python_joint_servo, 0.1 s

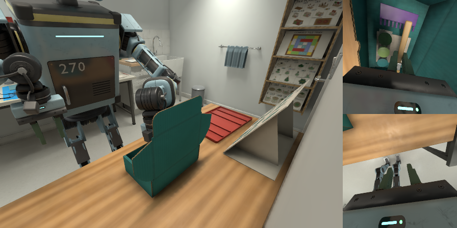R joints 83 55 -76 138 77 -96 81, 312 -208 157, -1 0 -100, 1 -100 0, 38. L joints 70 11 -64 81 41 -93 148, 535 43 62, 21 1 -98, 98 2 21, 13. Torso joints 479. Base. Camera 854 -231 442, -63 63 -45, 71 71 1
right.servo_j([1.447, 0.953, -1.334, 2.405, 1.346, -1.676, 1.406])
right.gripper.move(0.038)
left.servo_j([1.230, 0.191, -1.120, 1.408, 0.720, -1.625, 2.588])
left.gripper.move(0.013)
torso.move(0.479)
base.move(0.000, 0.000, 0.000)

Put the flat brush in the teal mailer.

right.servo_j([1.448, 0.953, -1.333, 2.405, 1.347, -1.677, 1.407])
left.servo_j([1.209, 0.185, -1.154, 1.348, 0.705, -1.545, 2.577])
left.gripper.move(0.000)
